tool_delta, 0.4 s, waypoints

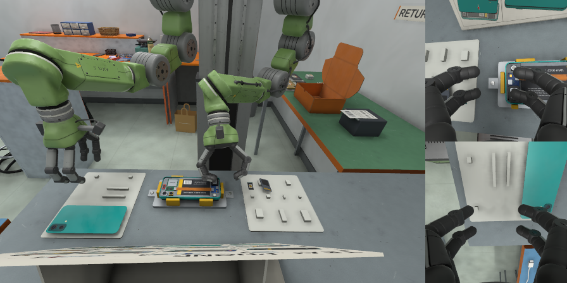R -323 357 384, 0 100 0, 0 0 -100, 64, tips 18 -40 142, 18 40 142, -18 40 142, -18 -40 142. L 45 385 376, 13 78 -61, -99 16 0, 44, tips 18 30 131, 18 -30 130, -18 -30 130, -18 30 131. Base. Camera 440, 2 57 82, 100 -3 0

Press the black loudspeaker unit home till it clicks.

R500500500500500500499t500500500i500500500m500500500r500500500 L494506513494502510500t500500500i500500500m500500500r500500500 B500500500
